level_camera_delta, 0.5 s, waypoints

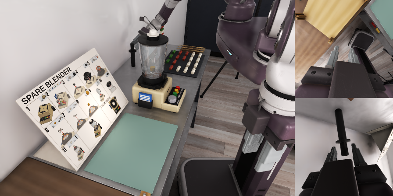R -78 497 1233, -72 57 -40, 49 0 -87, 46. L 203 322 261, 0 100 1, -19 -1 98, 32. Base. Camera 632, 0 58 81, 100 1 0

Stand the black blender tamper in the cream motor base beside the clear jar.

R480507489500500500500 L500500500500500500500
